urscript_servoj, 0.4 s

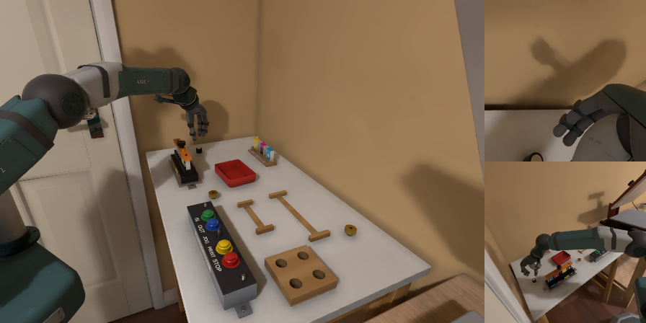R joints -97 53 45 45 0, -46 756 930, 0 0 -100, -12 99 0, 31, tips 15 24 124, 24 70 126, 7 70 125. Torso joints 492. Base. Camera 570 48 1263, -47 77 -43, 85 52 0
servoj([-1.6908, 0.9245, 0.7822, 0.7927, -0.0025])
rq_move(173)
set_thumb([0.015, 0.024, 0.124])
set_index([0.024, 0.070, 0.126])
set_middle([0.007, 0.070, 0.125])
set_torso([0.492])
set_base([0.000, 0.000, 0.0000])

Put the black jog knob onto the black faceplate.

servoj([-1.6914, 0.9257, 0.7954, 0.7761, -0.0015])
rq_move(174)
set_index([0.024, 0.071, 0.126])
set_base([0.000, 0.000, 0.0001])
